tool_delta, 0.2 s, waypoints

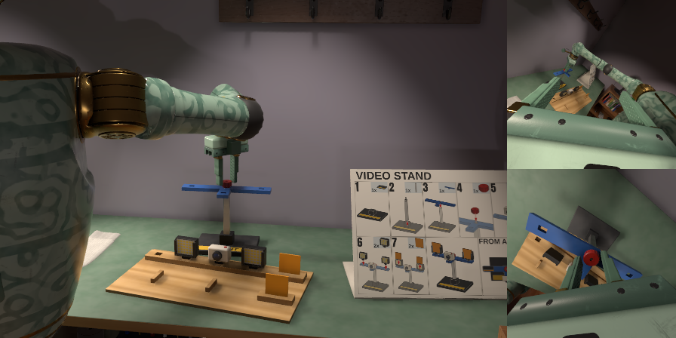R -70 429 1429, -1 100 0, 80 1 60, 35. L -606 140 1210, 97 10 20, 22 -39 -89, 110. Camera 626, 0 27 96, 100 -1 0

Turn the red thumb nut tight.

R500499500500500500490 L500500500
